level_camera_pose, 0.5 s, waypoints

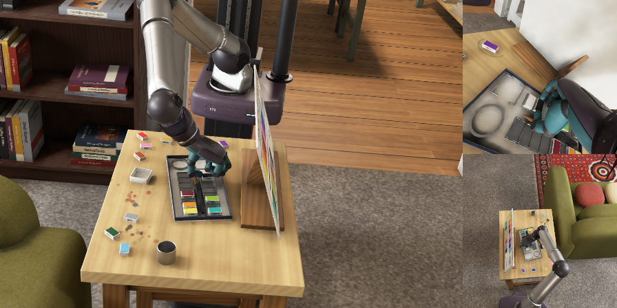R 11 805 1197, 0 100 0, 99 0 17, 15, tips 17 26 106, 18 67 109, 6 45 63, -10 42 56, -22 42 51. Base. Camera 818, 4 52 85, 100 -9 0
R503701549500600500599500517015t500500500i500500500m500500500r500500500l500500500 B500500500

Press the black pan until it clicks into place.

R502700549500600500599500516008t501506500i500498499m500499511r500498510l501497509
